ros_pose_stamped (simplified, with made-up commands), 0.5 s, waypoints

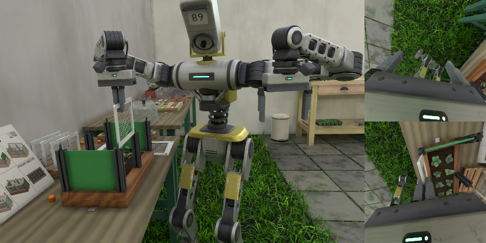R 485 -121 317, 0 0 -100, 39 -92 0, 4. L 350 361 292, 0 0 -100, 50 -87 0, 110. Base. Camera 1095 456 457, -85 -48 -23, -48 87 -5
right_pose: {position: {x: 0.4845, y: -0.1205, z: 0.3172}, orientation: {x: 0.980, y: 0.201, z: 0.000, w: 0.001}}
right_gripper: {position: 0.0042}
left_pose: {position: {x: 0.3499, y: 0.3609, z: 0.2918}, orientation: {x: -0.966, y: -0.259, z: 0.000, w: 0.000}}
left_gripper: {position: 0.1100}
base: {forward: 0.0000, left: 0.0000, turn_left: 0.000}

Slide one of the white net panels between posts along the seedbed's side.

right_pose: {position: {x: 0.4845, y: -0.1204, z: 0.3048}, orientation: {x: 0.980, y: 0.200, z: 0.000, w: 0.001}}
right_gripper: {position: 0.0002}
left_pose: {position: {x: 0.3498, y: 0.3611, z: 0.2917}, orientation: {x: -0.966, y: -0.259, z: 0.000, w: 0.000}}
base: {forward: -0.0001, left: 0.0000, turn_left: 0.000}
